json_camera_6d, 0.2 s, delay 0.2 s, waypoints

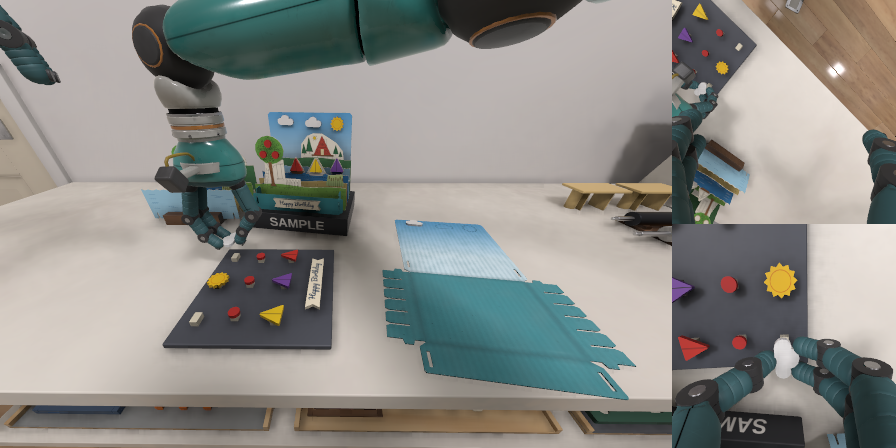R -168 19 356, 1 87 50, -100 0 2, 12, tips 0 -14 146, 12 15 147, -12 13 147. L -298 -105 137, 0 87 50, -77 32 -55, 126, tips 0 75 145, 12 -74 147, -12 -74 147. Base. Head -15 30. Camera 249, 0 -87 -50
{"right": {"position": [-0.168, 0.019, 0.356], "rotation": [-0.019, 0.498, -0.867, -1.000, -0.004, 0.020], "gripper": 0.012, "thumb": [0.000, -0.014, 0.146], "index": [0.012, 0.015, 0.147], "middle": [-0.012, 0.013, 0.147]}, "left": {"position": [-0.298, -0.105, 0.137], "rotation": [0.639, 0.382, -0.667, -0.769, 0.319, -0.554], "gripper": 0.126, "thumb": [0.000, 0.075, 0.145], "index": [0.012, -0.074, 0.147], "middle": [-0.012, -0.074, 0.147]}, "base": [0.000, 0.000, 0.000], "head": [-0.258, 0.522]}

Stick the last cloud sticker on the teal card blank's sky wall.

{"right": {"position": [-0.168, 0.006, 0.349], "rotation": [-0.015, 0.498, -0.867, -1.000, -0.004, 0.015], "gripper": 0.000, "thumb": [0.000, -0.008, 0.143], "index": [0.012, 0.011, 0.146], "middle": [-0.012, 0.009, 0.146]}, "left": {"position": [-0.298, -0.104, 0.136], "rotation": [0.636, 0.389, -0.667, -0.772, 0.329, -0.544], "gripper": 0.126, "thumb": [0.000, 0.075, 0.145], "index": [0.012, -0.074, 0.147], "middle": [-0.012, -0.074, 0.147]}, "base": [-0.001, 0.000, 0.000], "head": [-0.261, 0.519]}
